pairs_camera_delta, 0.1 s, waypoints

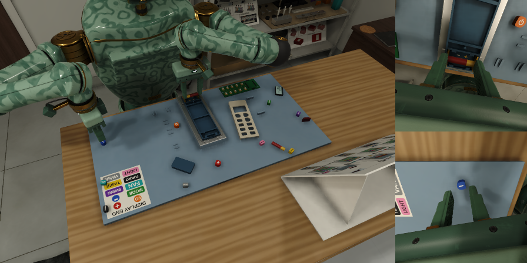R -297 6 770, 0 63 78, -57 -64 52, 26. L -19 -133 871, 0 63 78, -93 28 -23, 43. Base. Camera 1468, 0 -63 -78

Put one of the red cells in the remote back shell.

R: position x=+0 y=+0 z=+0 rotation rx=+0.0 ry=-0.2 rz=-0.3 | L: position x=-2 y=+4 z=+5 grip=-10 | base forward=+0 left=+0 turn_left=+0.0
